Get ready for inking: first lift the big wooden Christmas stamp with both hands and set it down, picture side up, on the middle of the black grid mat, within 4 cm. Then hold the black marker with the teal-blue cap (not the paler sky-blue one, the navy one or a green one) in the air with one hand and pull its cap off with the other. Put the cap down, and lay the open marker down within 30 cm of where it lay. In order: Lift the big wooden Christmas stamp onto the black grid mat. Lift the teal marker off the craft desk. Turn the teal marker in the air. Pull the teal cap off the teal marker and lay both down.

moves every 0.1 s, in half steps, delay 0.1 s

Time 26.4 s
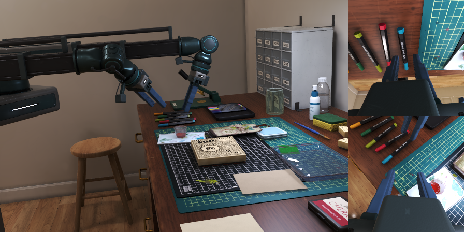C513 R481567560545571554576500435040e427523525 L503580586460592493517500401024e502523589

R496536499e498542500 L498536500e502542500
R498520500e498526500 L498522500e502526500
hold
hold
hold
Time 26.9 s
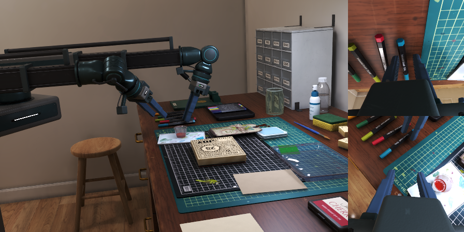C513 R481573560546571554576500435040e426528525 L503586586460591493517500401024e503528589

hold
L493498505500500498500
L488500508501500494500
L488506506503500486500
L496510501504500480500
L498510500502500480500
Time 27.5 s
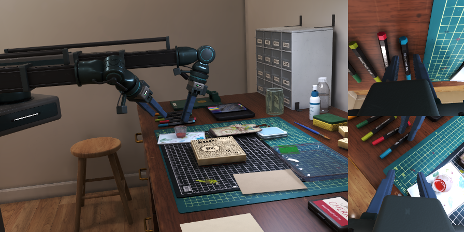C513 R481573560546571554576500435040e426528525 L501588587466594494517500401024e496528589

L498506500502500482500
L498502500
L498498500501500496500
hold
L498496500500500500475
